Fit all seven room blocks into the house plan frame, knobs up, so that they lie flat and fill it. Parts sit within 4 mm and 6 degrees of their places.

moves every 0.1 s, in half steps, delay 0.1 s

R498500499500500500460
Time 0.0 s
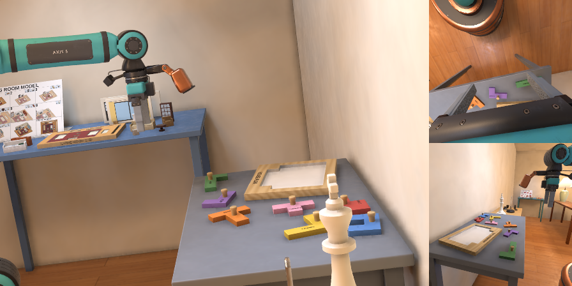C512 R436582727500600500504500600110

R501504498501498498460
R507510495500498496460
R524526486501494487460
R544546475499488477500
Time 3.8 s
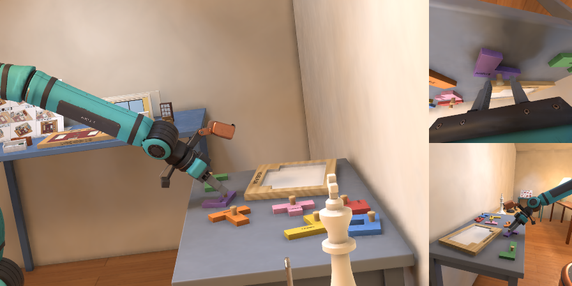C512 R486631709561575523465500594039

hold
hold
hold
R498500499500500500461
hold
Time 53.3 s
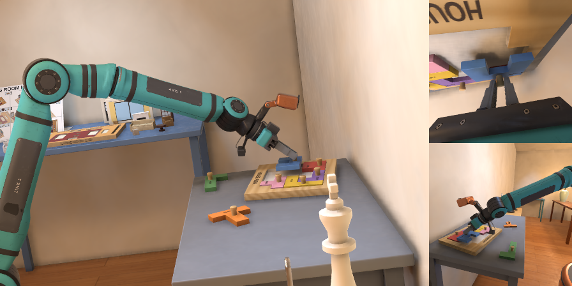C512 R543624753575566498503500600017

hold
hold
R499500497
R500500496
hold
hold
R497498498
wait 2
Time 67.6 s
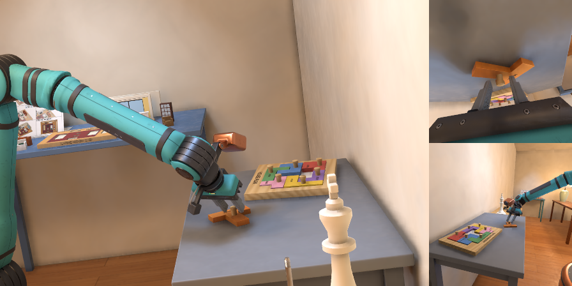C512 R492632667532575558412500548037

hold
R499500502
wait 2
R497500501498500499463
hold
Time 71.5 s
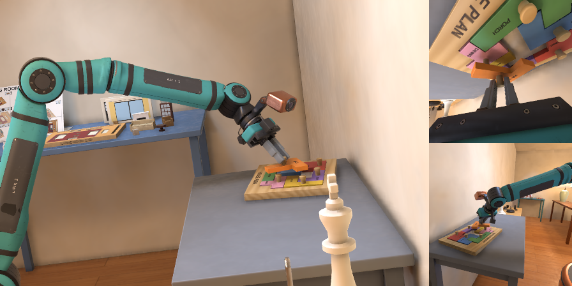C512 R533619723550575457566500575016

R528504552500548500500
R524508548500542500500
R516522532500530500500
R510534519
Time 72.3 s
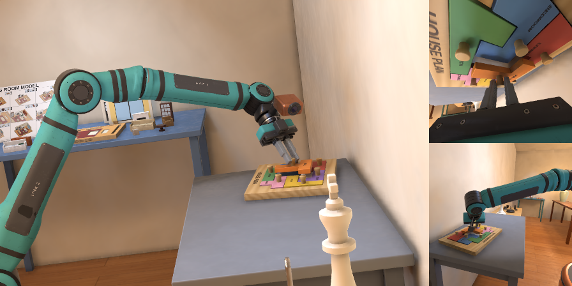C512 R539624734532575442588499548016

hold
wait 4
R498498496
hold
hold
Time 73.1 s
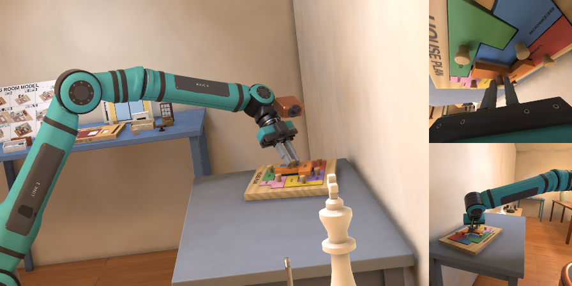C512 R539625734532575442588499548016

hold
hold
R498502499497500501500
R499504497
R499512497
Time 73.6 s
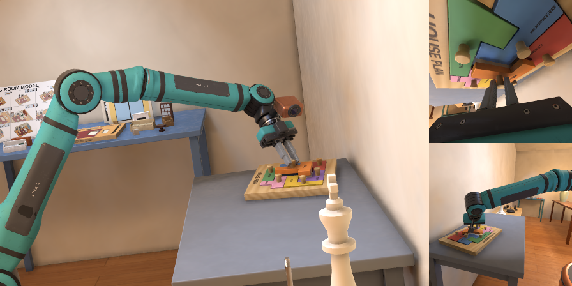C512 R539625734532575442588500548016

R498520496
R497524498
R498524499
R498516499
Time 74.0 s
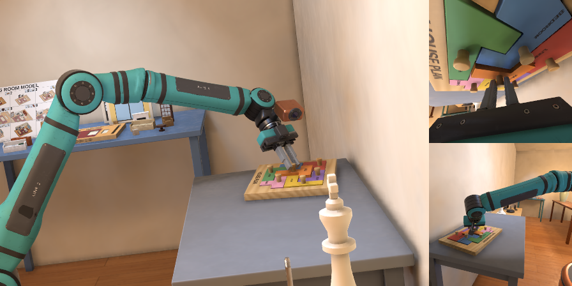C512 R539628734531575441588500548016

R498510499
hold
hold
hold
R498500499500502500522
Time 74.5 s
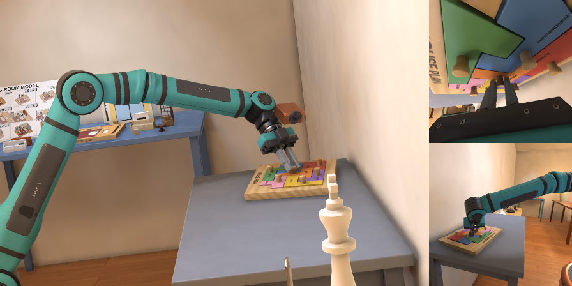C512 R539630734532575442588500548016

hold
hold
R498500499500500500500
R497492501
R494480506
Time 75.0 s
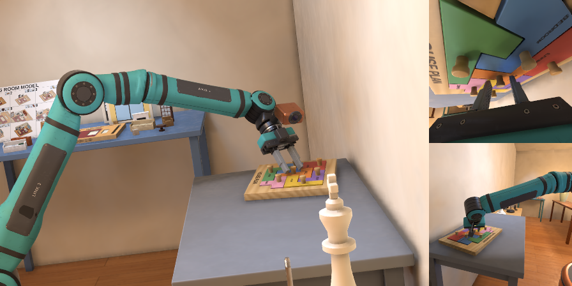C512 R539630734531575441588500547038

R489458512
R481434521
R461418528
R432416531
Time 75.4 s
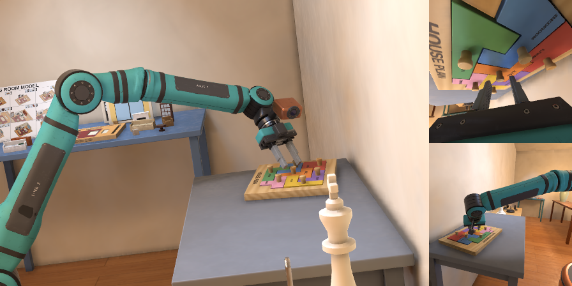C512 R538625735531575441588500547038

R405422529
R385426525
R382434523
R382440521
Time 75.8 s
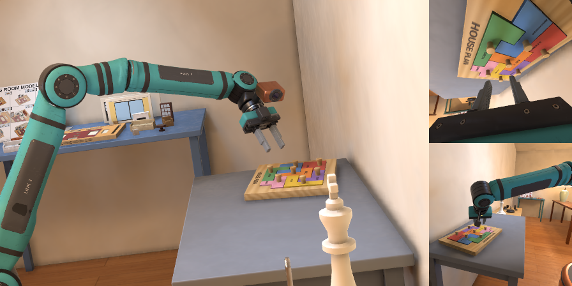C512 R525612740532575441588500547038

R403452517
R431466512
R460482505
R481492501
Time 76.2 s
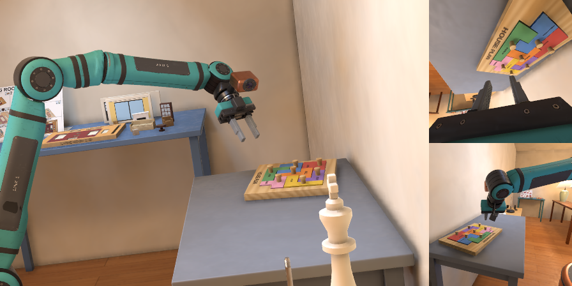C512 R509603744532574441588500547038

hold
hold
hold
hold
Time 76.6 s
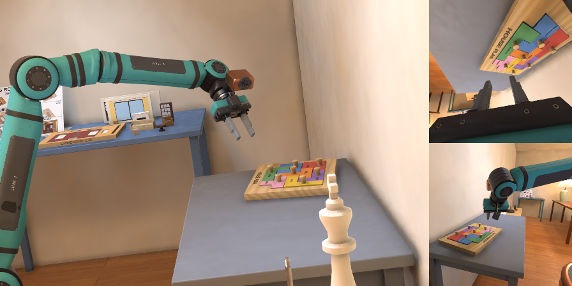C512 R507602744531575441588500547038

hold
hold
hold
hold
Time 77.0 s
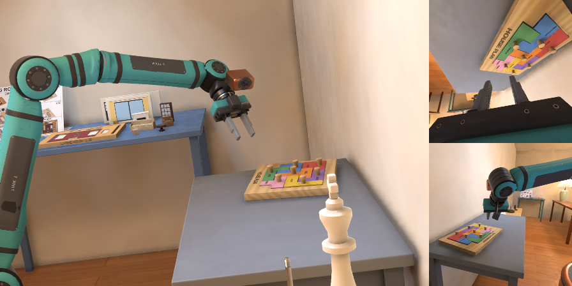C512 R507602744531575441588500547038

hold
hold
hold
hold
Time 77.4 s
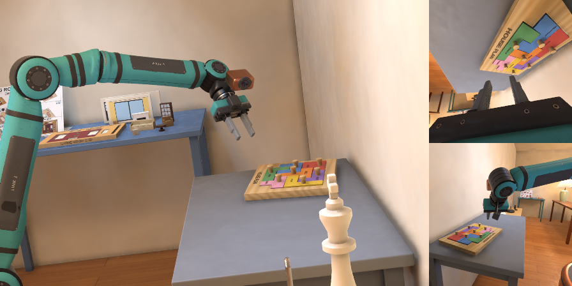C512 R507602744531575441588500547038

done
